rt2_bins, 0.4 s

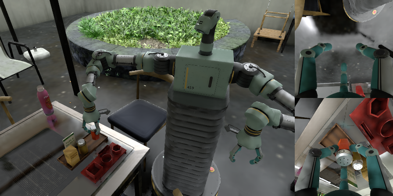R 334 -530 858, 0 0 -100, 100 3 0, 35, tips 0 -24 146, 21 13 146, -23 14 147. L 359 231 955, 0 0 -100, -98 -18 0, 70, tips 0 44 147, 37 -21 146, -37 -21 147. Base. Camera 1021 24 1660, -78 -26 -57, -32 95 -1

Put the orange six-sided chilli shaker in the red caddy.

0 135 167 130 128 128 178 220 128 130 127 126 126 126 131 126 126 128 128 128 128 128 128 129 128 128 128 128 128 128 128 128 128 128 128 128
